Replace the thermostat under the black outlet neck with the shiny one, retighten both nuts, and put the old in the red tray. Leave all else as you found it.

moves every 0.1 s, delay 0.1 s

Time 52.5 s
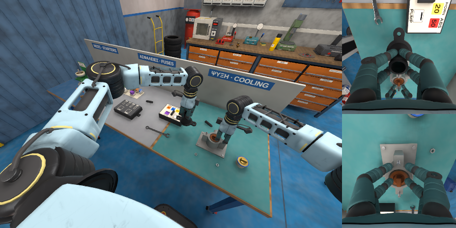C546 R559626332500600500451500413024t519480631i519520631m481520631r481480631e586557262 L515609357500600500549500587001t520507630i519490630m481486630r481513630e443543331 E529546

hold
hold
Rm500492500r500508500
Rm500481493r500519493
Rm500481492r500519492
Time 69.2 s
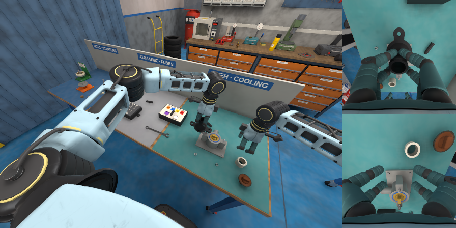C546 R580622320500600501451500413053t519466617i519535618m481534618r481465619e601555248 L535610345499600500549500587001t520507630i519490630m481486630r481513630e459545329 E529546

Rt500504499i500492498m500492497r500508498 L543500474
Rt500501499i500496497m500498497r500504496 L541500475
Rt500505498i500494498m500494498r500506498 L530503481
Rt500509496i500489496m500489496r500511496 L516506489
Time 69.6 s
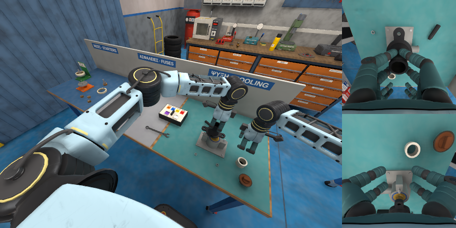C546 R580621320500600500451500413043t519470615i519530616m481529615r481470616e602553248 L550609337499600500549500587001t520507630i519490630m481486630r481513630e474545324 E529546

Rt500499500i500501499m500501500r500499499 L505506496501500499500
Rm500504500
hold
hold
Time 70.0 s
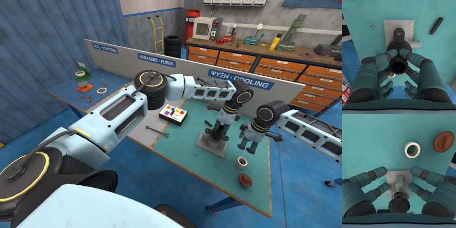C546 R580621320500600500451500413041t519471614i519528614m481528614r481472614e602553248 L553611335500600501549499587001t520507630i519490630m481486630r481513630e478547322 E529546

hold
hold
L498499499
R498499500
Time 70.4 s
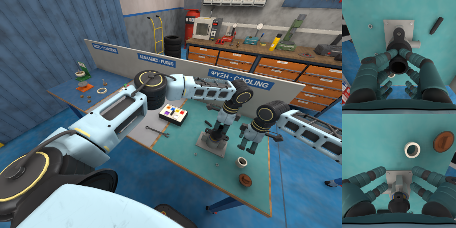C546 R580621320500600500451500413044t519470614i519530614m481530614r481470614e602553248 L553611335500600501549499587001t520507630i519490630m481486630r481513630e478547322 E529546

hold
R498499500
hold
hold
L498502500498501500500
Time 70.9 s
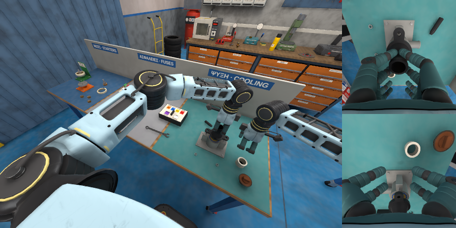C546 R580621321500600500451500413044t519470614i519530614m481530614r481470614e601553248 L553611335500600501549499587001t520507630i519490630m481486630r481513630e478547322 E529546

L498505501497502500500
L498507501
L499507500
L499508499
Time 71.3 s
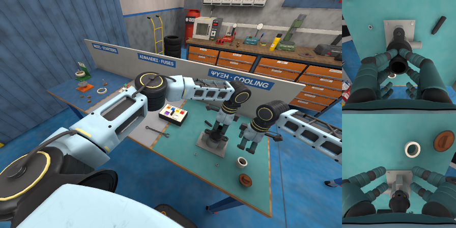C546 R580621321500600500451500413044t519470614i519530614m481530614r481470614e601553248 L553613336500600498550502587001t520507630i519490630m481486630r481513630e478548322 E529546

L499509499500500500500
L498510499
L498509499
L498508499
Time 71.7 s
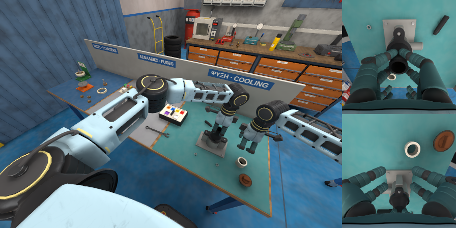C546 R580621321500600500451500413044t519470614i519530614m481530614r481470614e601553248 L553617336500600498550502586001t520507630i519490630m481486630r481513630e478550322 E529546

L499506499
L499503499
hold
hold
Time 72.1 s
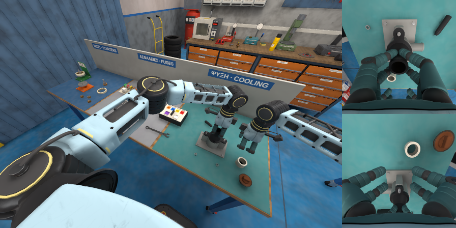C546 R580621321500600500451500413044t519470614i519530614m481530614r481470614e602553248 L553618336500600498550502586001t520507630i519490630m481486630r481513630e478551322 E529546

hold
Lt499490495i500519491m500519491r500483492
Lt499506503i500502501m500503501r500499502
Lt499533507i500478506m500481505r500522506
Lt499545504i500454503m500463504r500543503
Lt499542499i500450499m500458500r500542500
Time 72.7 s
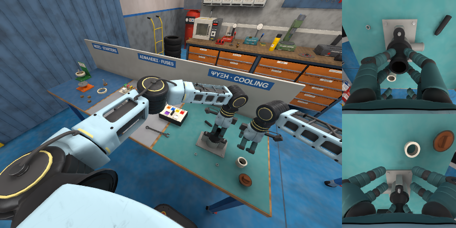C546 R580621321500600500451500413044t519470614i519530614m481530614r481470614e602553248 L553618336500600498550502586030t519526636i519480634m481478634r481523634e479551322 E529546

Lt500527496i500464496m500468497r500531497
Lt500517496i500480496m500478496r500519496
L498499499
Lm500493498
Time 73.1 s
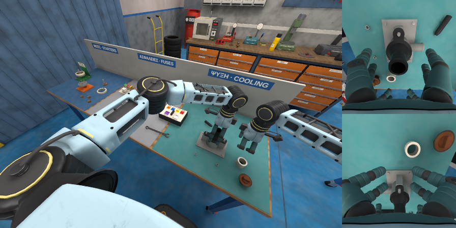C546 R580621321500600500451500413044t519470614i519530614m481530614r481470614e601553248 L553619336500600498550502587111t519563632i519436632m481439632r481562632e478551322 E529546

R494501495t500509495i500491495m500491495r500509495 L490500504t500490499i500511499m500509499r500490499
R485504487 L476500512501499500500r500489499e479496511
R476506479t500508496 L462500519t500490499m500511499r500490499e466494517
R470507475t500506498i500493498m500493498r500507498 L454499522502499500500t500490499i500509499m500510499r500490499e461493517
